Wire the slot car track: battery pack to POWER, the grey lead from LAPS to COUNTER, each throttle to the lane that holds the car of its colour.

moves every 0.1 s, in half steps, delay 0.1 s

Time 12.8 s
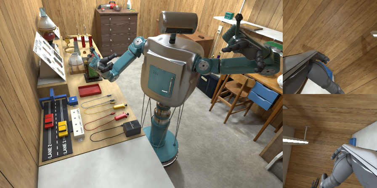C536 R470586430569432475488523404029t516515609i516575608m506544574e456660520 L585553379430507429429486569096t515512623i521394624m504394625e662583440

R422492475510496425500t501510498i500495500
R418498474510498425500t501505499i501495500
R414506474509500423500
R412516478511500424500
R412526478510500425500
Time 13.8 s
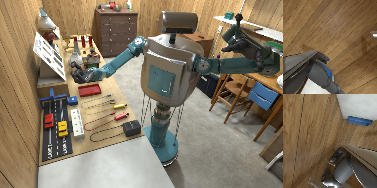C536 R422599418451422461531526409014t517526606i518567608m506543574e446652526 L585553379430507429429486569096t515512623i521394624m504394625e662583440

R441588487514502425500t499500500i500499500m501500500
R452598491514504425500t500503499i500498499m500500499
R460604494515504424500t500501501i499502501m500500501
R473610494515504424500i500502501
R486612497514504425500
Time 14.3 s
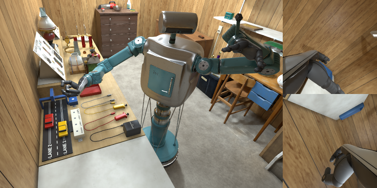C536 R408627415413476457542512410012t517528606i517566608m506543574e442648528 L585553379430507429429486569096t515512623i521394624m504394625e662583440

R501616503514504425500
R510618506517504425500
R524618511517504425500
R534616512519504426500
R548612516521504427500
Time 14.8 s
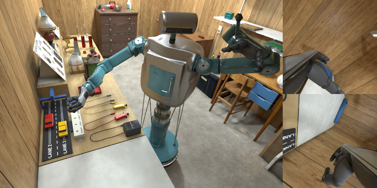C536 R412660418417541462541497409012t517527607i518567608m506543574e443649529 L585553379430507429429486569096t515512623i521394624m504394625e662583440

R556608518520504428500
R567602524521502429500
R574596528523502430500
R581588532523502430500
R589582534525502431500
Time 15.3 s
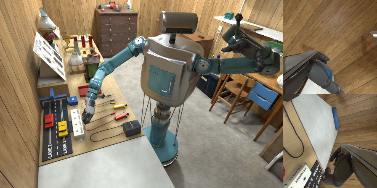C536 R432688425458588477534491406012t517527607i518567608m506543574e445652529 L585553379430507429429486569096t515512623i521394624m504394625e662583440

R594570537528500431500
R598564542528498431500
R601554545529496432500
R601546550531492433500
R594534549529492436500
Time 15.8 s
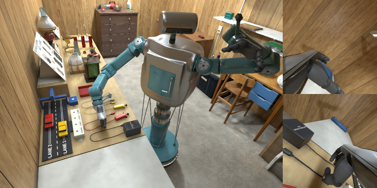C536 R460704437518598501532496405013t517527607i518567608m506543574e450658529 L585553379430507429429486569096t515512623i521394624m504394625e662583440

R582524546528492442500
R564516541524492454500
R548510534518492464500
R528506520510494478500
R512502507504496489500
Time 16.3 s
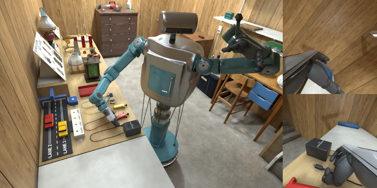C536 R476708447552583521537500407013t517527607i518567608m506543574e454663528 L585553379430507429429486569096t515512623i521394624m504394625e662583440

hold
R500500500
hold
hold
R507512499502500501500
R515524497502498501500
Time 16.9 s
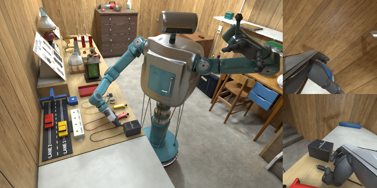C536 R477709447553582522538500408013t517527607i518567608m506543574e455663527 L585553379430507429429486569096t515512623i521394624m504394625e662583440

R517532498
R514534499
R515530502e506504497
R519522504e503504502
R520512502
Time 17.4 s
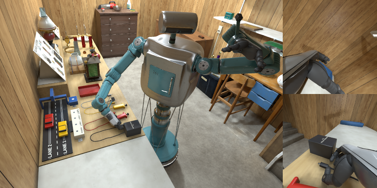C536 R481716447553582522539500408012t517527607i518567608m506543574e457665526 L585553379430507429429486569096t515512623i521394624m504394625e662583440

R521506503
R514500499i499500500
R507500499
hold
hold
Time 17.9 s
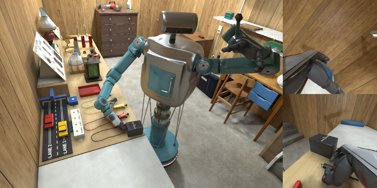C536 R484717447553582522539500408012t517527607i517566608m506543574e458666527 L585553379430507429429486569096t515512623i521394624m504394625e662583440

hold
R501502503500498500500
R500508504500496500500
R497510505
R498508503i500500499
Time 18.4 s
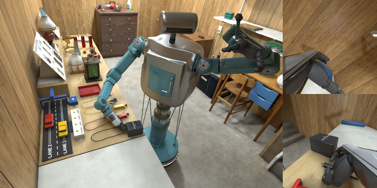C536 R484718448553582523540500408013t517527607i517567608m506543574e458666527 L585553379430507429429486569096t515512623i521394624m504394625e662583440

Rt501505500i501495500
hold
Rt500504500
Ri500495500
Rt499501500i500495500
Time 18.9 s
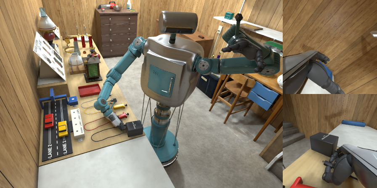C536 R484718448552582523540500408006t518532607i518562608m506543574e458666527 L585553379430507429429486569096t515512623i521394624m504394625e662583440

Rt499502500i500495500
R500504500t500503500i501495500
Rt500499500i500499500
Rt500503498i501496498m500500498
Rt500507496i501493496m500500497
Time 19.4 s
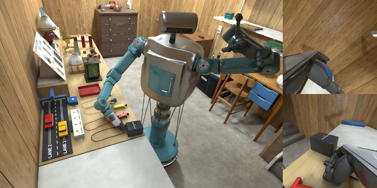C536 R484718448553582523540500408003t518533606i519557608m506543574e458666526 L585553379430507429429486569096t515512623i521394624m504394625e662583440

R501502503t501510495i502491495m500500497
Rm500500497
Rt501510496i502490495m500500497
R500502500t501509497i501491496m500500497
Rt501510496i501490495m500500497
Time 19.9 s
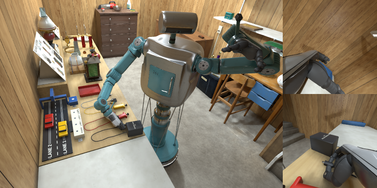C536 R484718448553582523540500408001t518534606i519557608m506544569e458666527 L585553379430507429429486569096t515512623i521394624m504394625e662583440

Rm500500497
Ri502490494m500500497
Rm500500497
hold
R498500499t502512494i503488493m500501498
R492486498496498507500t502514492i503486491m500501498
R482468495490496513500t502515492
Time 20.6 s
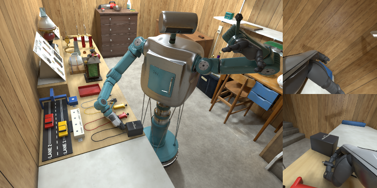C536 R484718448552582523541500409001t518535606i518557608m506544564e458665527 L585553379430507429429486569096t515512623i521394624m504394625e662583440

R464456487482494524500t502512495i503488493
R445456480477492533500t501507497i501491496m500501499
R433460476473488535500i501492496
R430466474472488537500t501507497
R426470472472490537500
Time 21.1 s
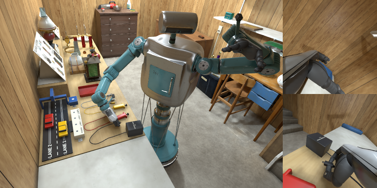C536 R471708443528596509548494413002t518535606i518557608m506546562e451660529 L585553379430507429429486569096t515512623i521394624m504394625e662583440

R426474472472490537500
R425478474472490537500
R425480474471490539500
R425482474471490539500
R424484476472490537500
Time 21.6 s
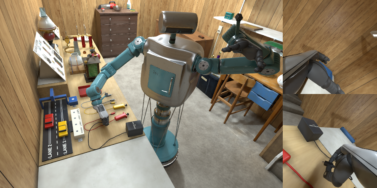C536 R450702435494599485559491419002t517534606i518557608m506546562e447656530 L585553379430507429429486569096t515512623i521394624m504394625e662583440

R422486475472490537500
R423486473471490539500
R423488473471490539500
R423490473472490537500
R423494473472490537500i502491495
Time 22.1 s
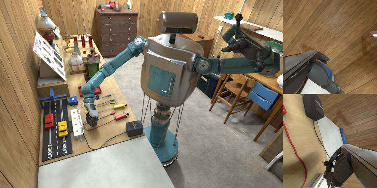C536 R428698428466585460569493428002t517534606i518557608m506546562e446655530 L585553379430507429429486569096t515512623i521394624m504394625e662583440

R427500475474490538500i502492495
R440510480479492529500t502508496i502490494
R458518485486494520500t502510496i502489493
R479514493493498512500t502509496
R493508496497500505500t502507497i502492495
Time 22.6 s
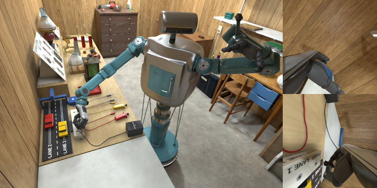C536 R413699422450565443575499434002t518534606i518557608m506546562e449656526 L585553379430507429429486569096t515512623i521394624m504394625e662583440

hold
hold
Rt501507498
hold
hold
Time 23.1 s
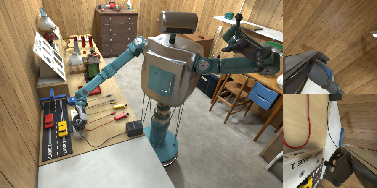C536 R412700421450564443575499433002t518534606i519557608m506546562e449656525 L585553379430507429429486569096t515512623i521394624m504394625e662583440

hold
hold
hold
R500504504491500504500
R501508507483500509500
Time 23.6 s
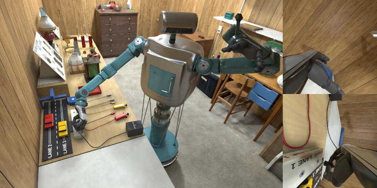C536 R412700421449564442575499433002t518534606i519557608m506546562e450657526 L585553379430507429429486569096t515512623i521394624m504394625e662583440

R501510510478500511500t502508497i501491495
R502508508480500512500t502507497
R502510505486500508500
R502508501t501507497i501492495
R501506498
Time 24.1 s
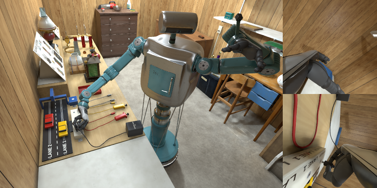C536 R412702423445550433575495434002t518534606i519557608m506546562e454663530 L585553379430507429429486569096t515512623i521394624m504394625e662583440

R499508497
R498510499
R500510500
R502510501t502508497i502491495
Rt502510496i502490494
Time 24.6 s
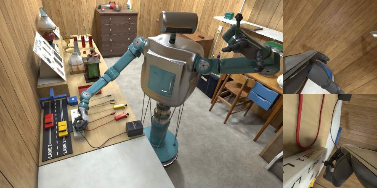C536 R412703423445550433575495434002t517534606i518557608m506546562e455663529 L586553379430507429429486569096t515512623i521394624m504394625e662583440

Rt503511495i503488493
Rt503513494i503487492
Rt503514493i503486491
R502508501t503516492i503484490
R502514501500500500500
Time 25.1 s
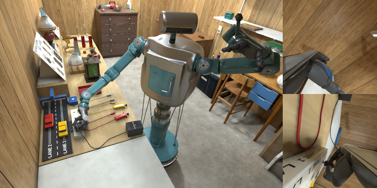C536 R412703423445550433575495434002t517534606i519557608m506546562e455663529 L586553379430507429429486569096t515512623i521394624m504394625e662583440

R501518503
R501522503498500499500i503484489
R501524503
R500526504
R501526503501500498500
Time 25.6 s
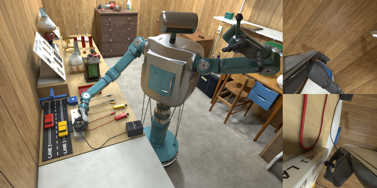C536 R412705423445549432575493434001t516535605i518557608m506546562e456664528 L586553379430507429429486569096t515512623i521394624m504394625e662583440

R501522503
hold
hold
R501508503
R500502500500500500500t504511495i503488492
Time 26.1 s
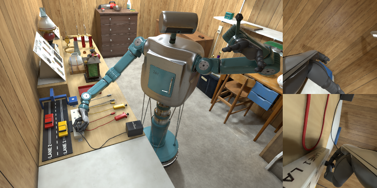C536 R412705423445549432575493434001t516535606i518557608m506546562e456665528 L586553379430507429429486569096t515512623i521394624m504394625e662583440

R500500500t501504499i501495498
Rt500499500i500501500
Rt499499500
Rt500498501i500502500
Rt500497501i500502500
Rt500497501
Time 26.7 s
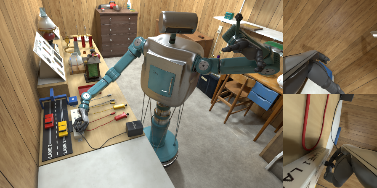C536 R412705423445549432575493434005t516532607i518559608m506546562e456665528 L585553379430507429429486569096t515512623i521394624m504394625e662583440

Rt500498499
Rt500501499i500501500m500500501
Rt501502499i500502499m500499505
Rt501501500m500498507
Rm500498507
Rm500499507
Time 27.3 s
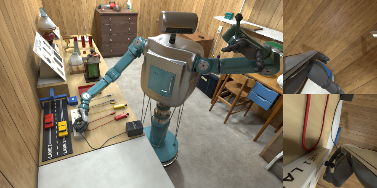C536 R412705423445548432575493434006t517532606i518562607m506544569e456665528 L585553379430507429429486569096t515512623i521394624m504394625e662583440

hold
R506496510m500500504
R517492528e487504548
R527488545508502493500t500494501i499506501e473496572
R534484558517504482500t499488500i498511500e459478580
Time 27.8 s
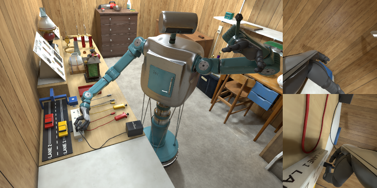C536 R415704428445551434574493433007t517531606i518563608m506543574e454665537 L585553379430507429429486569096t515512623i521394624m504394625e662583440

R538484572527506472500t499485503i498516501e455462580
R538484588536510465500t498485508i498517509e459456578
R536486598540512461500t498485514i498518517e467456571
R533488601541512459500t499483515i499515515e472456562
R530490602541510456500t501483510i500511508
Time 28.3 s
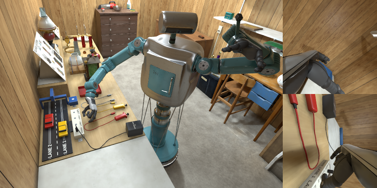C536 R425701451460582458566494425045t515507620i515591624m506543574e444654556 L585553379430507429429486569096t515512623i521394624m504394625e662583440

R527492603541510456500t502490504i501506502
R524494603541510459500t501496501i500505500
R522496604541510459500t499498500
R522496604542510457500
R520498603542512457500
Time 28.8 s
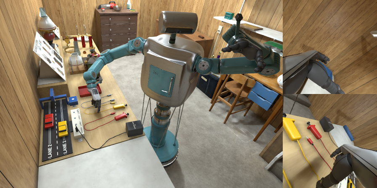C536 R433700479492599494557500418059t515496624i515598625m506543574e440644568 L585553379430507429429486569096t515512623i521394624m504394625e662583440

R520500603541512459500
R522504604541510459500
R524506603541510459500
R525510602541510459500
R525516590538510462500
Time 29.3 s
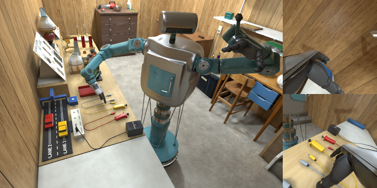C536 R441701508528592529550512414060t515496624i515598625m506543574e440638576 L585553379430507429429486569096t515512623i521394624m504394625e662583440

R524522571529508468500
R519520548521506480500
R511510522
R503504506504500497500
hold
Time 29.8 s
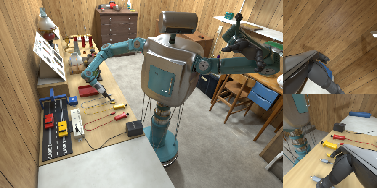C536 R446705519543581541548518414060t515496624i515598625m506543574e441638577 L585553379430507429429486569096t515512623i521394624m504394625e662583440

hold
hold
R505508503
R510516503498498499500
R511524504
R509526505
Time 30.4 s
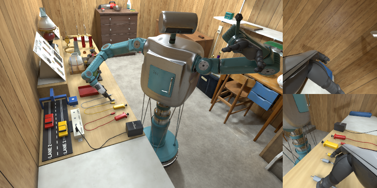C536 R447707519543580541549517415060t515496624i515598625m506543574e442639577 L585553379430507429429486569096t515512623i521394624m504394625e662583440

R508524502
R508520498
R508510491
R510504487
R505500496
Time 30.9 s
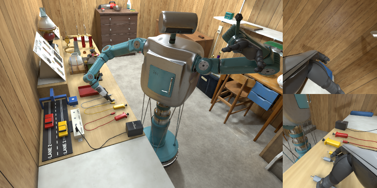C536 R449712519543580541549517415060t515496624i515598625m506543574e442642576 L585553379430507429429486569096t515512623i521394624m504394625e662583440

R500500509
R493500521
R490500526
R487500527
R487500523
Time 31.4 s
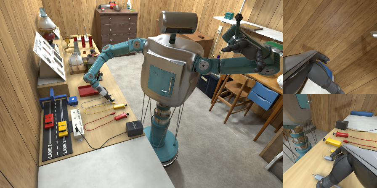C536 R448712523543581541549517415060t515496624i515599625m506543574e442640579 L585553379430507429429486569096t515512623i521394624m504394625e662583440

R492500514
R496496507t500503500i500496500
R497486496t500508500i500491499
R499478490t500510496i500487492
R502480488497500498500t500512489i500487486
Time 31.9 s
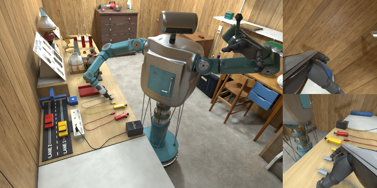C536 R446710524543581541549517415052t515501624i515592625m506543574e442638580 L585553379430507429429486569096t515512623i521394624m504394625e662583440

R505488487491500495500t501512483i501488484
R505494487490500494500t501510486i502490490e497500496
R504498484490500494500t501511491i502490495
R504500484491500495500t501511497i501490499
R504502484491500495500i501495500
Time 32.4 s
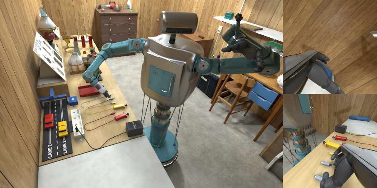C536 R447707520546582535550509414024t516519607i517573608m506543574e442638579 L585553379430507429429486569096t515512623i521394624m504394625e662583440

R504502484493500496500t500502500i500496500
R504504484493500496500
R504504484493500496500t500499500i500498500
R504504484495500497500t500503500
R501504489497500498500
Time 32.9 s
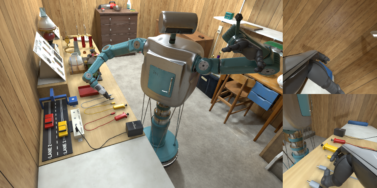C536 R449708516549582530550501414017t517523607i517567608m506543574e442642577 L585553379430507429429486569096t515512623i521394624m504394625e662583440

Rt500501499i500498499
R501500498t501503498i501496498m500500498
Rt500500499i500499500m499500500
Rt500502500i500498500m500500499
Rt500500501i499502501m500500501
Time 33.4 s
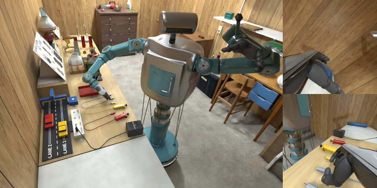C536 R449709515550582529550500414011t517527606i518564607m506543573e442642576 L585553379430507429429486569096t515512623i521394624m504394625e662583440

hold
R505506503500498500500
R516514509500494500500i500501500
R526526515500490500500
R528536516500490500500
R523538513500492500500
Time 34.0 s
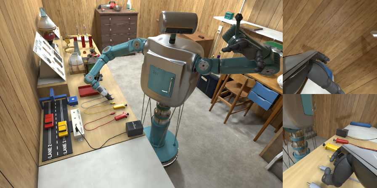C536 R453713518548582532555500417013t517527606i517566608m506543574e444644577 L585553379430507429429486569096t515512623i521394624m504394625e662583440

R512534507
R505522503
R502510501
hold
Rt500503500i500497500
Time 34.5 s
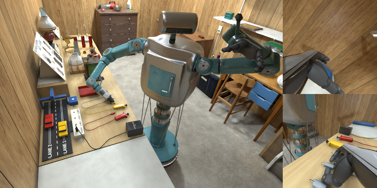C536 R455718519547582532557500418012t517527606i517566608m506543574e445647576 L585553379430507429429486569096t515512623i521394624m504394625e662583440

Rt500505500i500495500
hold
Ri501495500
Rt500497500i501495500
hold
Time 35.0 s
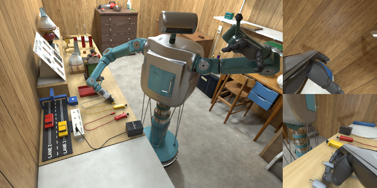C536 R455718519547582532557500418006t518531606i518560608m506543574e445647576 L585553379430507429429486569096t515512623i521394624m504394625e662583440

Rt499497500i500495500
Ri500495500
Ri500495500
Ri501495500
Rt500502500i500499499
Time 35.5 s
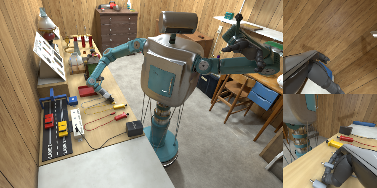C536 R455718518547582532557500418005t518528606i519554608m506543574e445647576 L585553379430507429429486569096t515512623i521394624m504394625e662583440

Rt500506498i501496497m500500498
Rt501511496i502493494m500500497
Rt500508496i501493495m500500497
Rt500504498i501493496m500500497
Rt499504497i500491494m500500497
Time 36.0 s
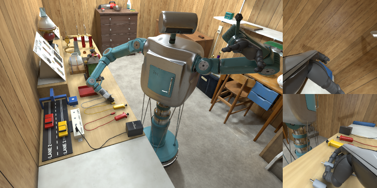C536 R455718519547582532557500418001t518533606i519556608m506543571e445647576 L585553379430507429429486569096t515512623i521394624m504394625e662583440

Rt500503498i502492496m500500497
Rt499502498i501493496m500500497
Rt500503497i502492495m500500497
Rt500504497i502490494m500500497
R495492497500502504500t500509495i503486491m500500497
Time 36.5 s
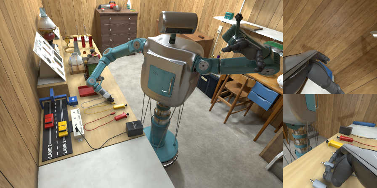C536 R455718519547582532557500418001t518533606i519556608m506544566e445647576 L585553379430507429429486569096t515512623i521394624m504394625e662583440

R489474491498506512500t500506496i502488492
R477458480495512525500t499502498i500492495m500501498
R461454464494518536500
R449458453493522542500i502492495
R441462446492524546500m500501499
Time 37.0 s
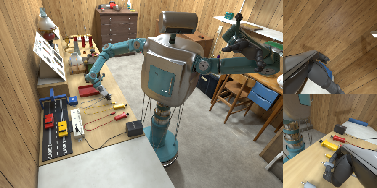C536 R447710511529592524545509411002t518533606i519556608m506544563e442637581 L585553379430507429429486569096t515512623i521394624m504394625e662583440

R438468447492522546500
R437472444491522548500t500503497i502491494
R437476444491522548500t500505497i501489494
R439478445491524548500t500506496i501488492
R440480443491522545500t500508495i501487491
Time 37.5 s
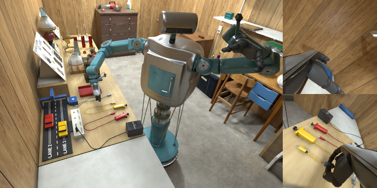C536 R429703497492598516520517403002t518533606i519556608m506545563e440634579 L585553379430507429429486569096t515512623i521394624m504394625e662583440

R438482442491522548500t501509494i503485490
R437486441491522548500t501511493i503484488
R437488441491524548500
R437488441491524548500
R436490443493524549500
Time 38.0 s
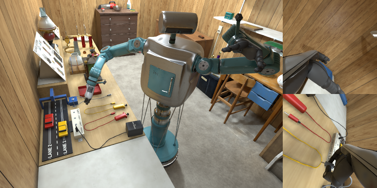C536 R411698481455588514493512401002t518534606i519556608m506545563e441644570 L585553379430507429429486569096t515512623i521394624m504394625e662583440

R436494443494522547500
R437498441494522547500
R444506448494520543500e520546431
R456516459495516534500e519534442
R473520475497510521500e514524462
